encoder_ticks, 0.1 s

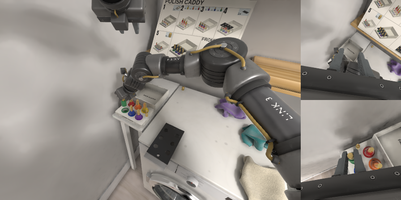R joints 102 -3 -110 74 -43 -5 -51, 658 117 125, 45 41 -79, 67 -74 0, 15. L joints 148 8 -105 100 -71 4 -2, 565 38 469, 78 -8 -63, -11 -99 -1, 35. Torso joints 704. Base. Head -3 41. Camera 134 -4 558, 75 -4 -66, -5 -100 0
3214,2009,791,2886,1558,1991,1464,15,3731,2143,858,3186,1241,2096,2021,35,704,0,0,2048,2014,2518

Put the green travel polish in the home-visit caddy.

3195,2008,783,2886,1571,1975,1458,12,3731,2142,858,3186,1241,2096,2021,35,704,0,0,2048,2015,2517
